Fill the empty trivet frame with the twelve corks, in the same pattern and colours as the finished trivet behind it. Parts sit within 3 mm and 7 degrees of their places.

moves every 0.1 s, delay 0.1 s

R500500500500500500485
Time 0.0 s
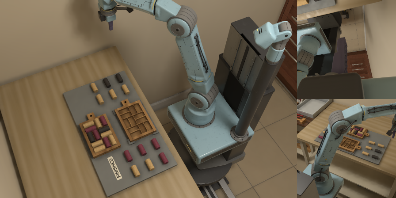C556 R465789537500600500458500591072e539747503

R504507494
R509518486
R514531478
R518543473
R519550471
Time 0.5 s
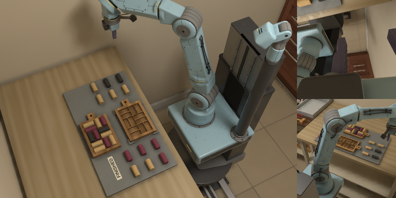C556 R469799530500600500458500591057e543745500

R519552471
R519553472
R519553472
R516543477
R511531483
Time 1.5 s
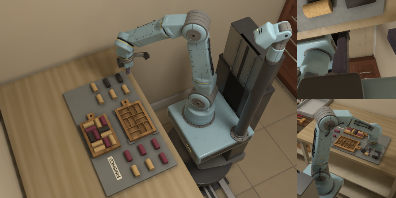C556 R482835511500600500458500591057e551743492

R491509497
R476524492
R475531492
R488526496
R499517499
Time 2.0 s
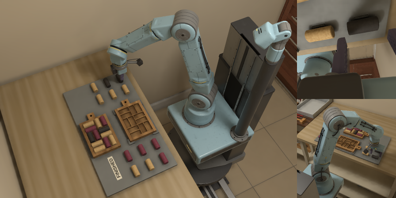C556 R474844508500600500458500591057e541746496

R500511500500500500460
R500506500500500500460
R500502500500500500460
R500500500500500500460
R500500500500500500490
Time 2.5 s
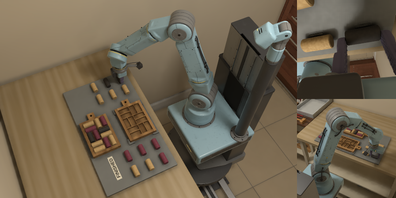C556 R474849508500600500458500591047e537747497

R500492500500500500490
R500480500500500500490
R502474490
R505474474
R507480459
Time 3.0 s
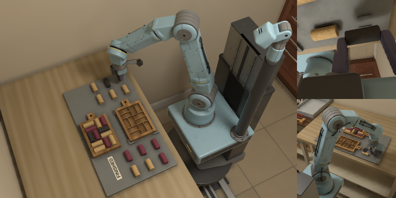C556 R474840505500600500458500591047e541745495

R508485450
R509490445500500500500
R510494443
R510498443
R510501441
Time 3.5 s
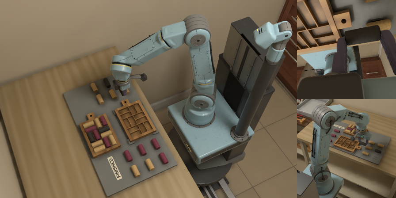C556 R479834476500600500458500591047e550743486

R510504442500500500500
R509508443
R508511454
R506511468
R503508481
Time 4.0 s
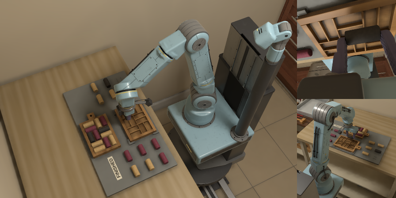C556 R484838446500600500458500591047e545744480

hold
hold
R500500501
hold
R500502500
R500510500e492502503
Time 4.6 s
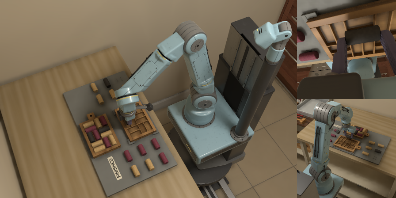C556 R484839445500600500459500591047e544744479

R500517501500499500500
R499517501
R500513500
R500508500
hold
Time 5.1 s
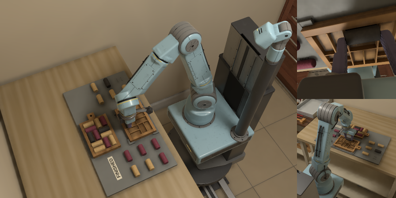C556 R484846445500600500458500591047e539746480

hold
R500500500500500500510
hold
hold
hold
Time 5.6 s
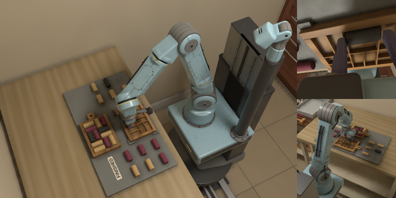C556 R484847445500600500458500591057e539746480

R500498500
R501491499
R499484501
R489481511
R478481522
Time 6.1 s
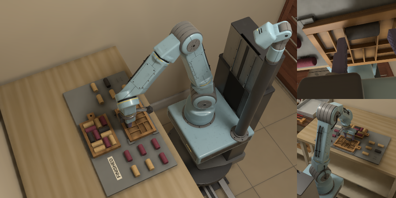C556 R484843445500600500458500591057e541745480

R470485531
R466490535
R463496537
R464500537500501500500
R465504536
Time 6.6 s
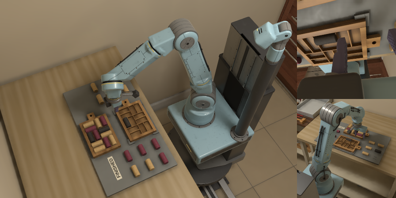C556 R468836461500600500458500591057e536747485

R467508534
R474511527
R484510517
R493505507
hold
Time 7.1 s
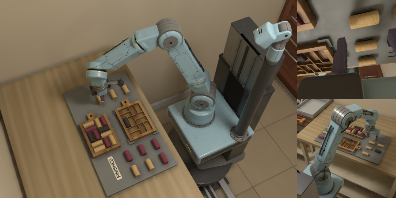C556 R453840477500600500458500591057e525752491

hold
hold
R500512499
R500523498500499500500
R500521498
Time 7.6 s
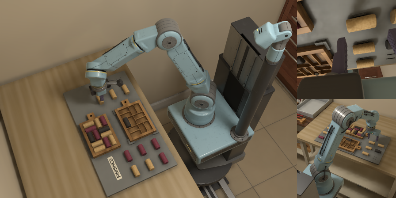C556 R453842478500600500458500591057e523752491

R501511499500500500460
R501504500500500500460
R500502501500500500460
R500500501500500500460
R500500500500500500490
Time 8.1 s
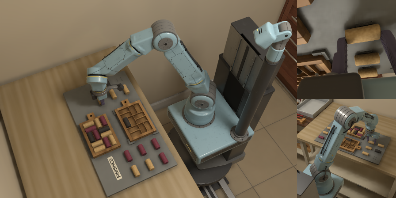C556 R453848477500600500458500591047e521754491

R500500500500500500490
R500498500500500500490
R500488500
R501477500500499500500
R508476497500490500500
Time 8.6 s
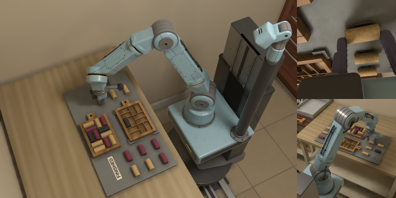C556 R453846477500600500458500591047e522753491

R516482495500479500500
R524487493500469500500
R528490492500463500500e525490503
R530493491500461499500
R530495492500459499500
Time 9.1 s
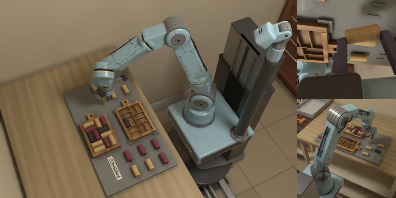C556 R462837474499600500423500564047e533748491

R529498493500459499500
R528501493500459500500
R526504493500460500500
R524506494500461499500
R518507496500468499500
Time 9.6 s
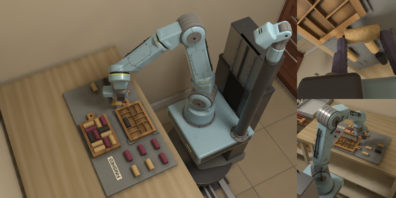C556 R478836470500600500400500493047e546744489

R510507497499480500500
R504504499499490500500
hold
R500500500
R500500500500500500500
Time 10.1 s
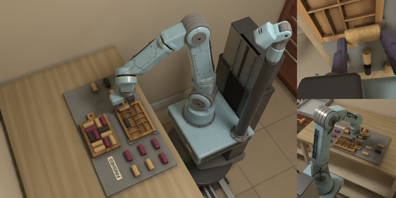C556 R483839469500600500409500459047e549743488

R500501500
R499508501500499500500
R498515501
R498516501
R500513500
R500508500
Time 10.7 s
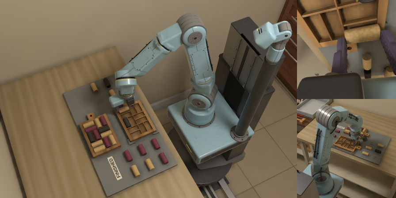C556 R483844469500600500409500458047e545744489

R500503500
hold
hold
R500500500500500500510
hold
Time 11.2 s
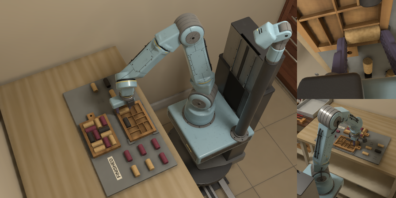C556 R483846469500600500409500458047e544744490

hold
hold
R500498500
R501492501
R500485502500501500500
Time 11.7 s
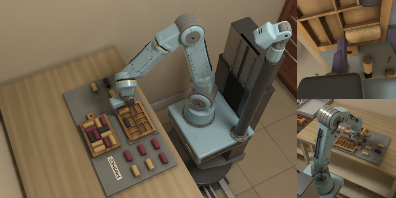C556 R483845469500600500409500458057e545744489

R493482507500510500500
R483482513500521500500
R475485519500531500500
R470489521500537500500
R467494522500539500500
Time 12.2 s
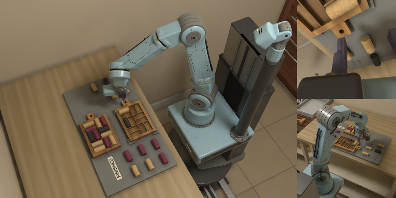C556 R475836476500600500400500493057e545744490

R466497522501540500500
R464500523501541500500
R463503524500540500500e469513512
R461507525500541500500e467515513
R463509524500539501500
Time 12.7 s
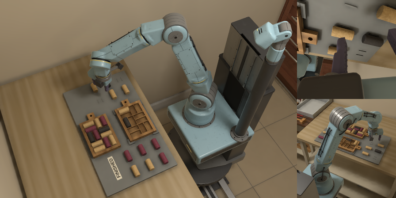C556 R455836489500600500423501564057e531749495

R471510517500531501500
R482510511500521500500
R491506506500511500500
R497502502
hold
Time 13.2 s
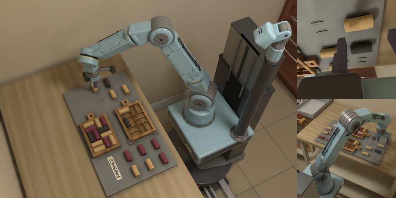C556 R444840496500600500457500590057e519756498

hold
R501512497500500500500
R502523494500501500500
R501521495
R501511499500501500460
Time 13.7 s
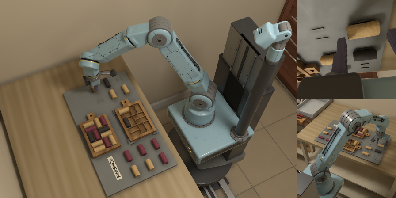C556 R445847494500600500457500590057e517757498

R500505500500501500460
R500502500500500500460
R500500500500499500490
R500498500500500500490
R500488500500500500490
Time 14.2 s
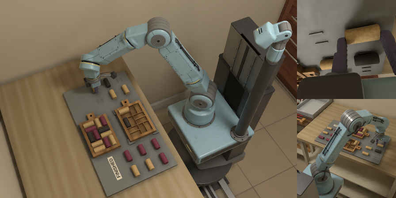C556 R445848494500600500458500591047e516757498

R501477498500501500500
R509474487500509500500
R517477474500518500500
R523482464500526500500
R527487459500531500500
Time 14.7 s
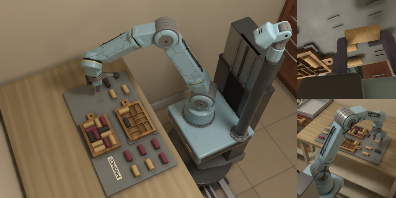C556 R450837487500600500476500597047e522753494

R527492459500533500500
R528494458500534500500
R529497458500535499500
R529499459500535499500
R529502461500534500500
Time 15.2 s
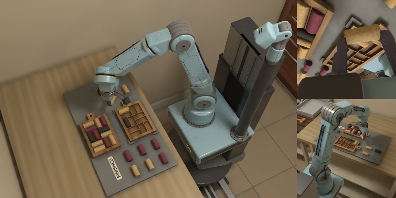C556 R465834464500600500539500592047e535747483

R529504462500534500500
R530506462500534500500
R529509464500533500500
R523510473500527500500
R515509483499518500500
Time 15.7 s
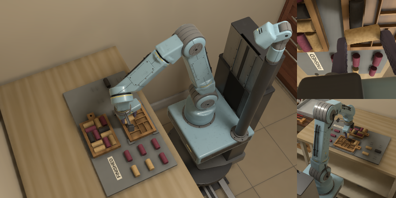C556 R480837443500600501585500552047e543745476

R507506492499509500500
hold
hold
hold
R500508500
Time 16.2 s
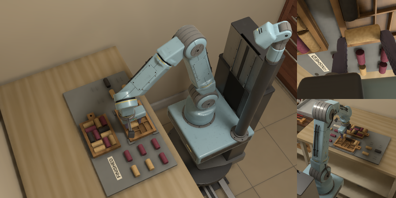C556 R483839440500600500591500541047e544745475

R501517499500499500500
R501518499
R501514500
R500508500
R500503500
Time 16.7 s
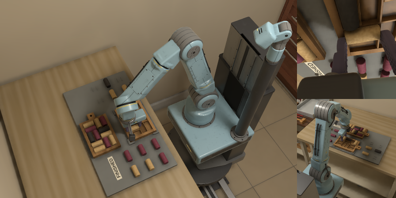C556 R483846440500600500591500542047e540746473

hold
hold
R500500500500500500510
hold
hold
hold
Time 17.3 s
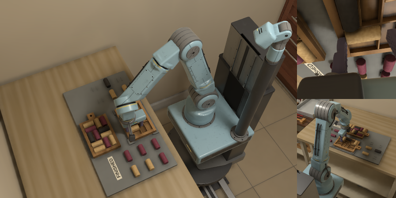C556 R483846440500600500591500542057e540746473

R500496500
R499489500
R499483492500494500500
R502481478500484500500
R505483465500474500500
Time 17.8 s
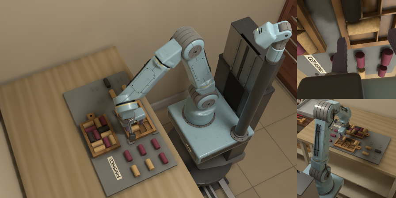C556 R483841437500600500588500548057e542746473

R508487456500466500500
R509491451500461500500e488506489
R510495451500460500500
R511498453500460500500
R512501453500460500500
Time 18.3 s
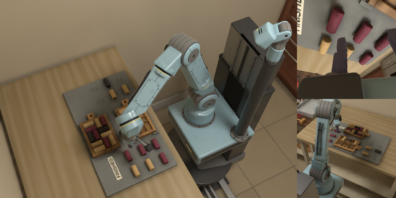C556 R489836410500600500530500595057e536749466

R512504454500459500500
R512507456500460500500
R511509463499465500500
R507511475499474500500
R504508487500485500500
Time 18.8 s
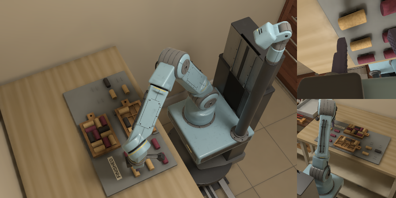C556 R494839390500600500467500595057e529754457

R502504494500494500500
hold
hold
R500500501500500500500
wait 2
R500512500
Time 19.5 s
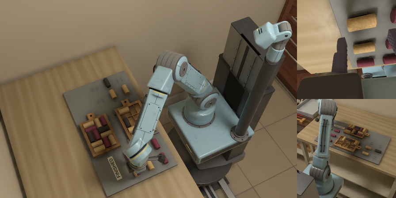C556 R495841388500600500459500591057e527756455

R500523500500499500500
R500520499
R500511500500500500460
R500505500500500500460
R500501500500500500460
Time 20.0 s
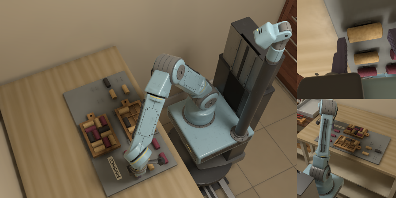C556 R495848388500600500458500591057e524758453

R500499500500500500460
R500500500500500500490
R500500500500500500490
R500498500500500500490
R500487500e501497505
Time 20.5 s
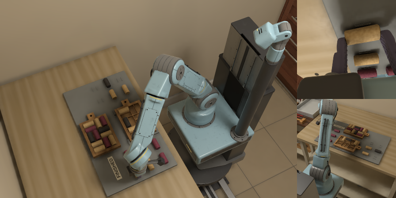C556 R495848388500600500458500591047e524758453

R500477501500502500500
R498475510500510500500
R495480519500520500500
R492484530500531500500
R492488536500539500500
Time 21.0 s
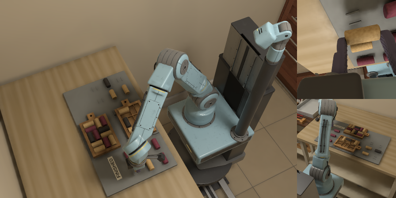C556 R494839392500600500472500596047e529754458

R491493539500541500500
R491496541500541500500
R491499542500540500500
R492501544500541500500
R492505545500541500500
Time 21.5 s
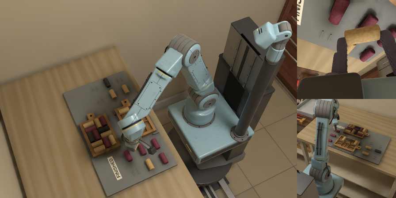C556 R489835413500600500546500589047e539747467

R493507544500539500500
R496508534500531500500
R498508523501522500500
R498505510501511500500
R499502503
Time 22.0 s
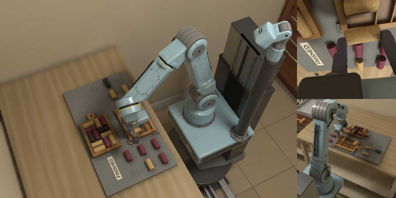C556 R486839434500600500591500542047e544745473

hold
hold
R501509499
R502517499500499500500
R501518499
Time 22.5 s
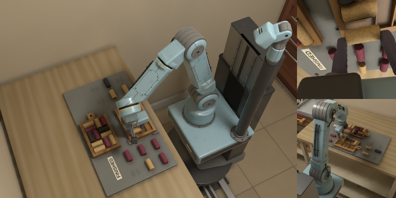C556 R486842434500600500591500541047e543745473

R501514500
R500508500
hold
hold
R500500500500499500510
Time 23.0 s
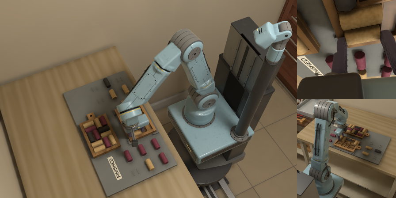C556 R486846434500600500591500542047e540746471

hold
hold
hold
R500499500
R499493500
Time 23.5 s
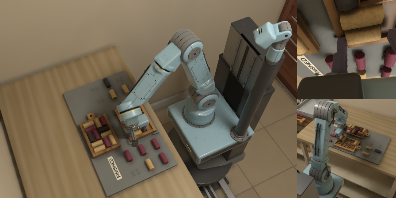C556 R486846434500600500590500543057e540746471

R499486498500499500500
R504483489500490500500
R510483478500479500500
R515487470500469500500
R518490465500462500500
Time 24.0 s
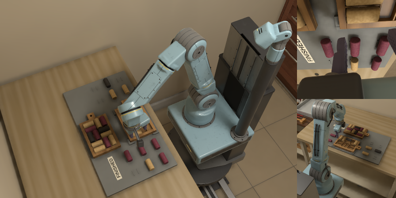C556 R489839427500600500579500562057e543745471

R521494463500460499500
R522497463500460499500e494503493
R523499463500459500500
R523501466500459500500
R524505466500458500500
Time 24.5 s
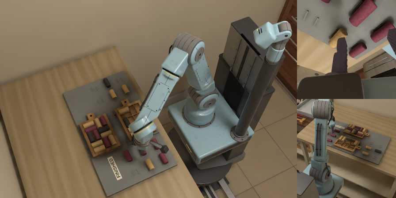C556 R502837405500600500505500600057e541747466

R521507470500461500500
R517508478500469500500
R511508486499479500500
R505505494499490500500
R502502498500497500500
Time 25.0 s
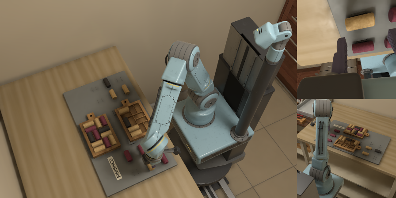C556 R510840395500600500458500591057e538749461

R500500500
hold
hold
hold
R499512500500501500500
R498523499
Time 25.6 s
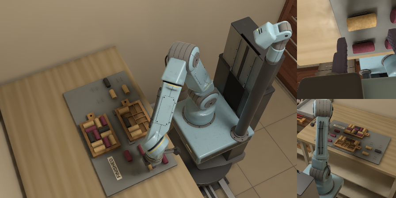C556 R510840395500600500457500590057e538749461

R499521499500501499500
R500511500
R500504500
hold
hold
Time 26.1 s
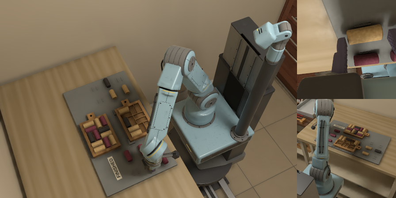C556 R509849395500600500458500591057e534752458

R500500500500500500460
R500500500500500500460
R500500500500500500460
R500500500500500500460
R500498500500500500490
